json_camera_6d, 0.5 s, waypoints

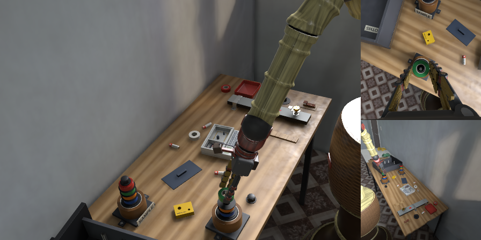R 151 227 1179, -21 76 62, 10 -61 78, 49. Base. Camera 1082, -11 -78 -61
{"arm": {"position": [0.151, 0.227, 1.179], "rotation": [-0.973, -0.224, -0.054, 0.098, -0.614, 0.783], "gripper": 0.049}, "base": [0.000, 0.000, 0.000]}

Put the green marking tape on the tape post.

{"arm": {"position": [0.152, 0.230, 1.181], "rotation": [-0.973, -0.225, -0.054, 0.098, -0.615, 0.783], "gripper": 0.039}, "base": [0.000, 0.000, 0.000]}
